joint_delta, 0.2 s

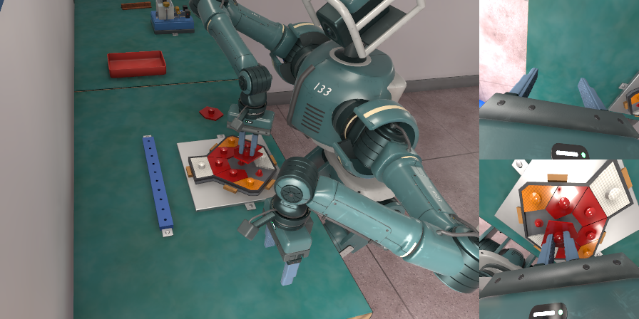R joints 118 11 -100 120 -67 73 -138, 276 16 79, -1 -1 -100, 88 -48 0, 18. L joints 107 87 -89 121 -80 105 36, 330 386 110, 0 0 -100, 2 -100 0, 80. Torso joints 252. Base. Camera 588 813 762, -26 -72 -64, -96 28 8

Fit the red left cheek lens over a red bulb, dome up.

R486428521476491499450482 L500500500500501500500500 B500500500
